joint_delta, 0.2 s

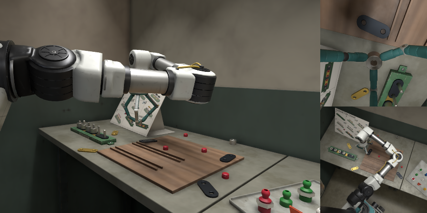R joints -45 83 67 105 -91 105 92, 388 -513 70, 0 0 -100, -10 100 0, 24, tips 0 -18 166, 16 9 167, -16 9 167. Torso joints 256. Base. Camera -530 -242 285, 92 -37 -13, -37 -93 2

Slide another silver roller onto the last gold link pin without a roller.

R492591459509551439535485t500505498i493496497m507496497 B500500500
